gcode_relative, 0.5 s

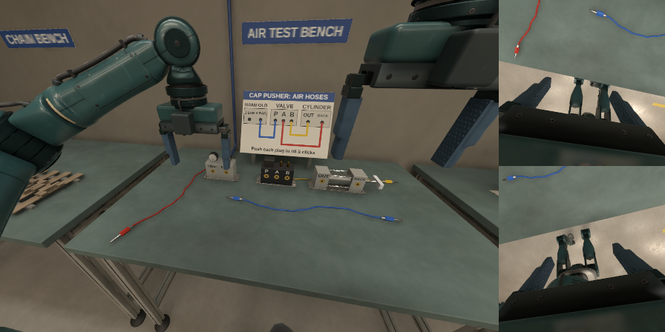R 328 -129 379, 0 0 -100, 0 -100 0, 110. L 417 173 288, 0 0 -100, 0 -100 0, 110. Base. Camera 118 14 472, 84 14 -52, 16 -99 0

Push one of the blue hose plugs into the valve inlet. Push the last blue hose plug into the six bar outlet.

M100 (base) 25.7 10.4 2.4
